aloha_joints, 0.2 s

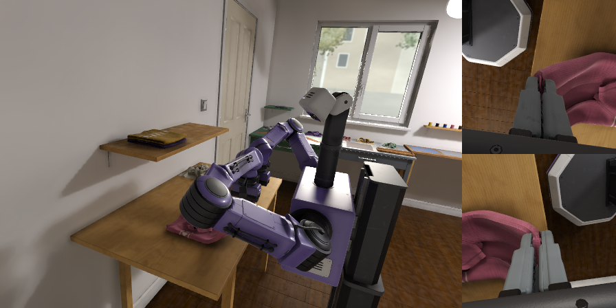R joints 138 42 73 134 98 96 144, 297 -92 167, 0 0 -100, -100 0 0, 9. L joints 121 35 89 129 -27 -105 36, 298 52 167, 0 0 -100, 100 0 0, 6. Torso joints 591. Base. Camera 74 826 638, 34 -90 -29, -93 -37 7
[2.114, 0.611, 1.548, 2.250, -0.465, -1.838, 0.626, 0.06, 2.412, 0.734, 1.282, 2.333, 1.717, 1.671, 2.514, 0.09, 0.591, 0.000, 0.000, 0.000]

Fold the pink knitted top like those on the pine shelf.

[2.120, 0.607, 1.539, 2.174, -0.441, -1.879, 0.579, 0.05, 2.418, 0.720, 1.263, 2.253, 1.709, 1.707, 2.434, 0.09, 0.591, 0.000, 0.000, 0.000]
